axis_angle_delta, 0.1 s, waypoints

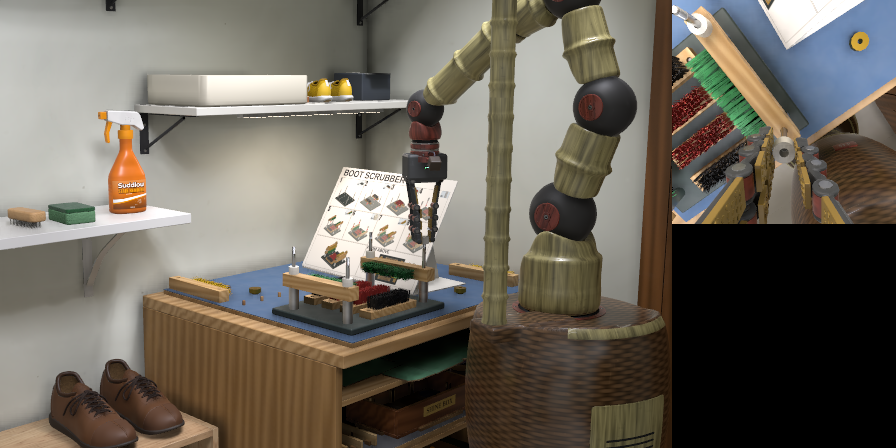R 349 134 185, -1 -1 -100, -19 -98 1, 20. Base. Camera -1406 1107 541, 91 -39 -17, -40 -92 1

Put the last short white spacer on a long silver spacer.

position: -0.1 -0.1 -0.8; rotation: 0.61 -0.79 0.01 0.6; gripper: 1.2
base: 0.0 0.0 0.0
